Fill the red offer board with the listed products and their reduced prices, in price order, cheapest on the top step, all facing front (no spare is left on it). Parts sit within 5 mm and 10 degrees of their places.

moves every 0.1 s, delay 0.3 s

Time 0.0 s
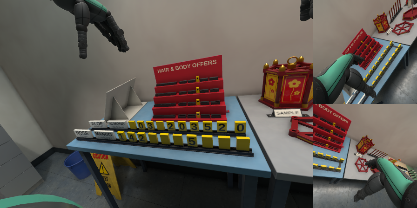C522 R553499301499600500569501572096t515488623i521606624m504606625r487607622l472604602e569488214 L468492341500600501431501428096t515512623i521394624m504394625r487393622l472396602e400503292 E545510

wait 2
Li501500500r500511501l500502501
Li502500500m501500500r500542494l502524507
Lm502500500r502564467l506554496
Li502500500r503553448l507562468
Lr502525453l504540454
Ll502513464
Lr500500492
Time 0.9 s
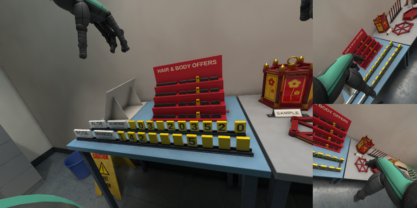C522 R553499301499600500569501572096t515488623i521606624m504606625r487607622l472604602e569488214 L468492341501600501431501428096t515512623i523395624m505394625r488448605l476435606e400503292 E545510

hold
Lr500500498l501500498
Ri501500500r500489501l500498501
Ri502500500m501500500r500458494l502476507 Ll500500498
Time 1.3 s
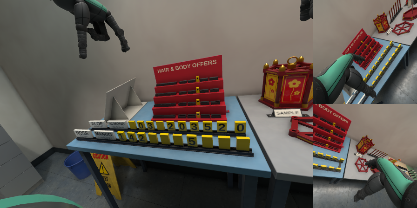C522 R553499301499600500569501572096t515488623i521606624m504606625r487607622l472604602e569488214 L468492341501600501431501428096t515512623i524395624m506394625r490460568l478461564e400503292 E545510

Rm502500500r502436467l506446496 Ll500500498
Rm502500500r503447447l507438468
Ri501500500r502475452l504460454
Ll500500499
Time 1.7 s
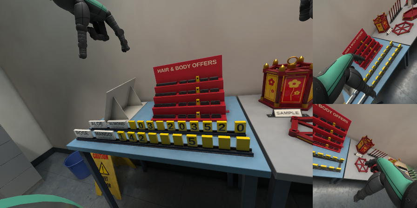C522 R553499301499600500569501572096t515488623i522605624m504606625r487579621l473591608e569488214 L468492341501600501431501428096t515512623i524395624m506394625r490460566l479461562e400503292 E545510

Rl501500485
Ri500498501r500500498l501500494 Li500502501
R500499500t500506501i500491501m500494500l501500496 L500499500t500494501i500509501m500506500
R500497500t500511501i500486501m500488500 L500497500t500489501i500514501m500512500
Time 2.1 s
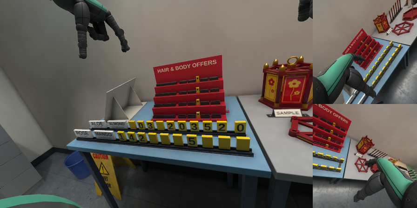C522 R553499301499600500569501572096t515488623i524605624m506606625r490540567l478539564e569488214 L468492341501600501431501428096t515512623i524395624m506394625r490460566l478461560e400503292 E545510

Rt500511501i500488500m500488500 Lt500489501i500512500m500512500
Rt500512500i500490499m500488500 Lt500488500i500510499m500512500
Rt500513500i500489500m500488500 Lt500487500i500511500m500512500
Rt500513500i500488500m500488500 Lt500487500i500512500m500512500
